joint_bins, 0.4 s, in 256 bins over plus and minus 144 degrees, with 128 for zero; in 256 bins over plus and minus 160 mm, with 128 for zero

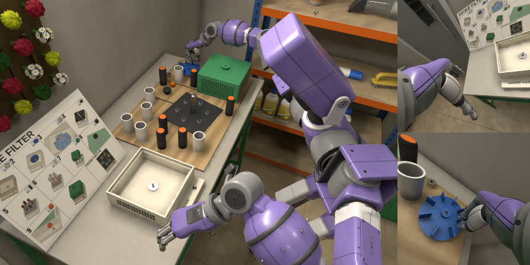R joints 76 92 -59 49 110 -45 -18, 385 -763 38, 0 0 -100, 86 -51 0, 0, tips 15 37 125, 24 51 126, 6 53 124, -10 40 66. L joints 125 68 -70 120 74 -86 50, 504 253 202, 0 0 -100, -100 0 0, 96, tips 15 12 123, 21 -106 124, 4 -106 125, -13 -107 122. Torso joints 363. Base. Camera 536 566 882, -11 -69 -72, -99 11 4

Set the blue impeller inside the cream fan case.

129 129 130 129 125 126 130 0 129 135 124 128 126 128 128 125 126 128 128 125 128 128 128 128 128 128 128 255 128 128 128 128 128 128 128 128 128 128 128 128 128 128 128 128
